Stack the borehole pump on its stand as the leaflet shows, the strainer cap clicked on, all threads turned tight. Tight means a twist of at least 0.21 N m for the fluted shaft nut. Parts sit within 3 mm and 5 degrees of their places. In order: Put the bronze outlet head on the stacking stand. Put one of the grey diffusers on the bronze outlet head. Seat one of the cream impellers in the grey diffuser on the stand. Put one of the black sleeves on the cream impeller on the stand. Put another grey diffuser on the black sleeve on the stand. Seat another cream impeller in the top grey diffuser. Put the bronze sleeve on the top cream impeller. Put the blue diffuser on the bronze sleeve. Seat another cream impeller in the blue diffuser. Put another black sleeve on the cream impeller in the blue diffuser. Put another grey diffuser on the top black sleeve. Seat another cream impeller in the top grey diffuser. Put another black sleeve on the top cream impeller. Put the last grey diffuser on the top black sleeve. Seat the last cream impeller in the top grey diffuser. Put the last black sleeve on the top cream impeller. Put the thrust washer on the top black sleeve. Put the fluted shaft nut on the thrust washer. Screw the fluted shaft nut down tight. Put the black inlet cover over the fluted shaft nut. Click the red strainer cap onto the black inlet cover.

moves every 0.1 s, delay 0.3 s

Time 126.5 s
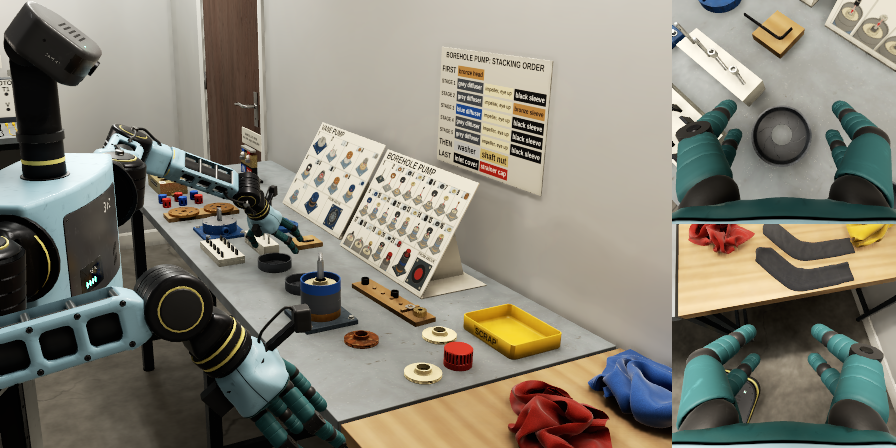C517 R493614431562577518527500404056t519464631i519536631m481536631r481464631e388581392 L461656715526577559592500460099t519558631i519443631m481442632r481558631e388582646

hold
hold
L499507498
L498515498
L498520498
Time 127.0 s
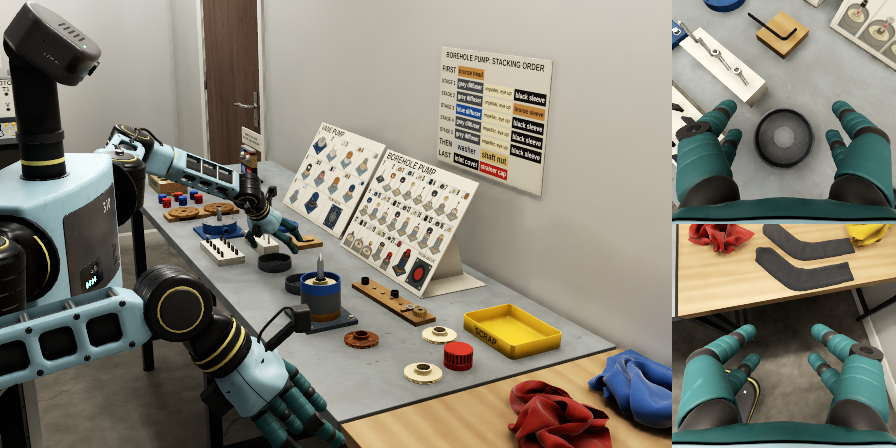C517 R493614431562577518527500404056t519464631i519536631m481536631r481464631e388581392 L461657716525577559592500461099t519558631i519443631m481442632r481558631e388582646

L499519498
L499516499
L499513499
hold
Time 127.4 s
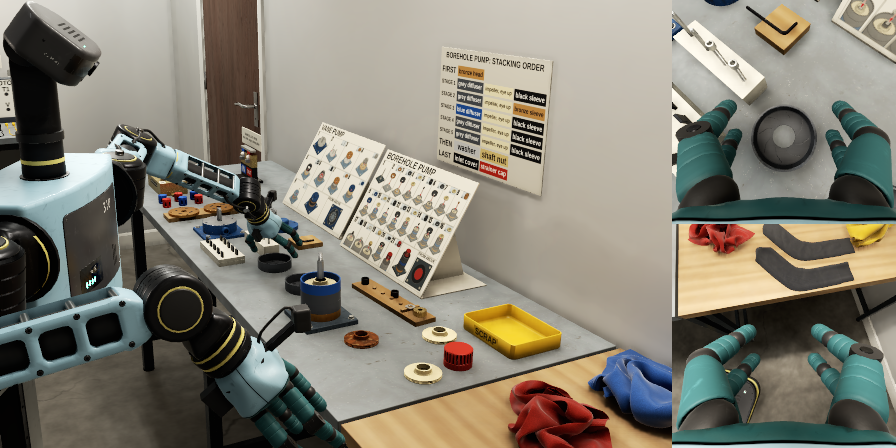C517 R493614431562577518527500404056t519464631i519536631m481536631r481464631e388581392 L460661715525577559592500461099t519558631i519443631m481442632r481558631e390583646

hold
hold
hold
Lm500505500r500494500
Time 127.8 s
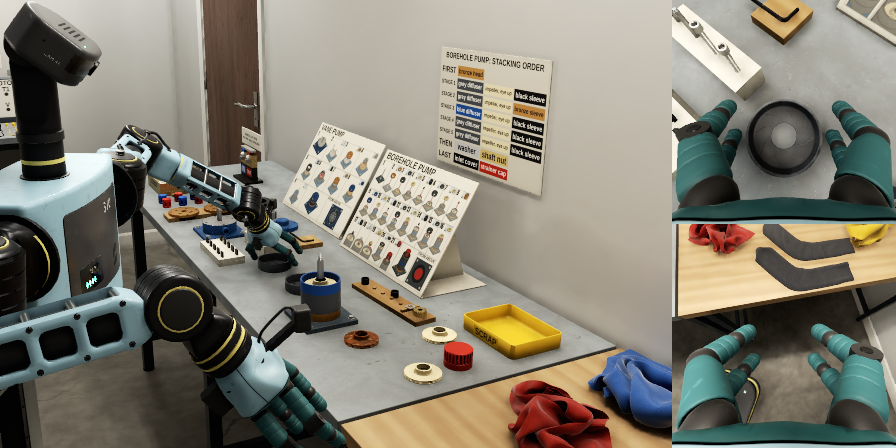C517 R493614431562577518527500404056t519464631i519536631m481536631r481464631e388581392 L460665715525577559592500461099t519558631i519443631m481442632r481558631e392583647

Lm500515502r500484502
Lm500518503r500482503
Lm500518502r500483502
Lm500518501r500483501
Lr500482501
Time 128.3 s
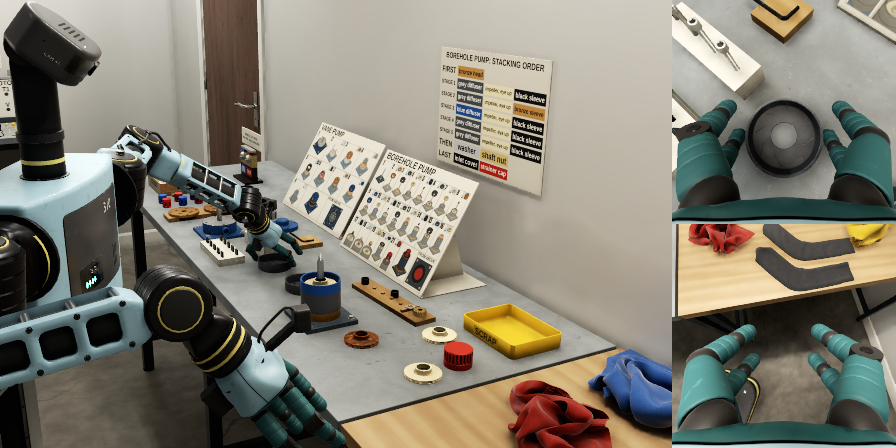C517 R493614431562577518527500404056t519464631i519536631m481536631r481464631e388581392 L460665715525577559592500461099t519558631i519443631m481450633r481550633e392583647

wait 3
L499492500
L500483498
L503472491500501500500
L506464480500502500500
L512460465500503500500e479496496
